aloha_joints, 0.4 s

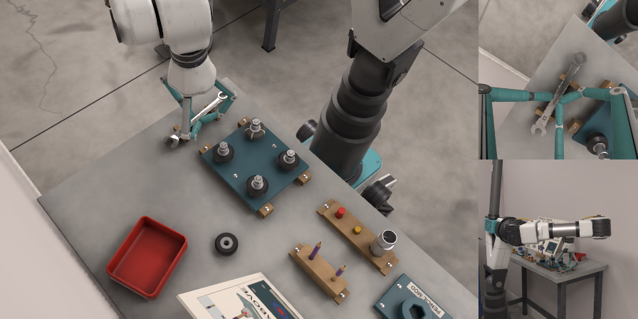R joints 105 45 -104 115 -86 79 150, 434 -102 -13, -3 5 -100, -15 99 5, 8, tips 0 -17 167, 6 5 166, -5 5 166. Torso joints 262. Camera 720 312 705, -36 -37 -86, -77 63 6
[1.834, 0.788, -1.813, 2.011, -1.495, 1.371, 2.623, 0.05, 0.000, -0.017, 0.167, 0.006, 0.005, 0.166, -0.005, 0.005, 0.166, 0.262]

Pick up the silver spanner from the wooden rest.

[1.857, 0.791, -1.796, 2.020, -1.469, 1.396, 2.598, 0.00, 0.000, -0.010, 0.164, 0.003, 0.002, 0.164, -0.001, 0.000, 0.164, 0.262]
